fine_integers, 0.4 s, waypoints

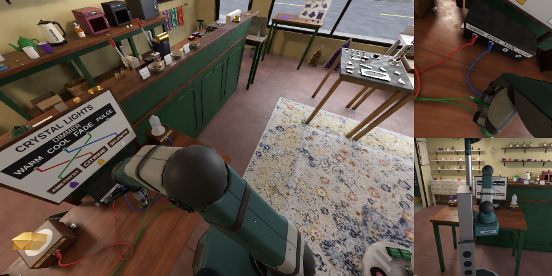R 115 487 899, -39 -46 -80, 52 60 -60, 2, tips 18 34 106, 19 56 108, 7 45 63. Base. Camera 13 193 1577, 60 16 -78, 25 -97 0
11533,48747,89877,-9753,-26085,8759,155,1820,3369,10646,1928,5552,10817,663,4497,6310,0,0,0

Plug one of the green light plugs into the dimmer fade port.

13536,50114,89021,-14905,-22206,6096,0,1891,3907,10346,2054,4739,10335,661,4501,6330,-5,0,0
